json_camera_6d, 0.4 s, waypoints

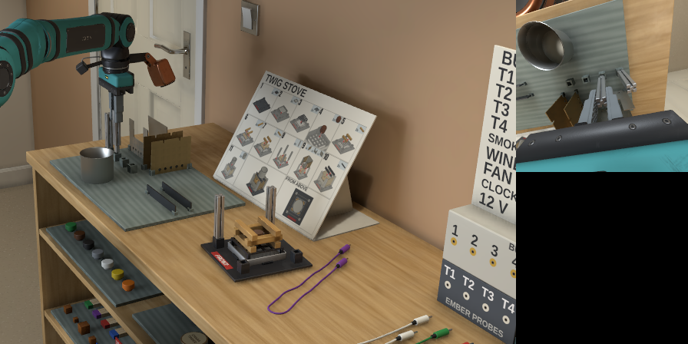R -364 -143 2150, -4 93 37, -55 -33 77, 16. Base. Camera 795, 4 -93 -36
{"arm": {"position": [-0.364, -0.143, 2.150], "rotation": [-0.836, 0.168, -0.522, -0.547, -0.329, 0.770], "gripper": 0.016}, "base": [0.000, 0.000, 0.000]}

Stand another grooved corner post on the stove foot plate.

{"arm": {"position": [-0.291, -0.166, 2.010], "rotation": [-0.848, 0.162, -0.505, -0.528, -0.329, 0.783], "gripper": 0.007}, "base": [0.000, 0.000, 0.000]}
